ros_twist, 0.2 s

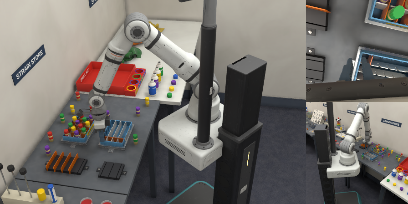R 345 384 71, 1 1 -100, 80 -59 0, 20. Base. Camera -846 1051 1190, 63 -52 -57, -66 -75 -4

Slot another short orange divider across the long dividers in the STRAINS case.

twist: {linear: {x: -0.017, y: 0.178, z: 0.001}, angular: {x: -0.01, y: 0.00, z: 1.21}}
gripper: {position: 0.020}
cmd_vel: {linear: {x: 0.000, y: 0.000}, angular: {z: 0.00}}
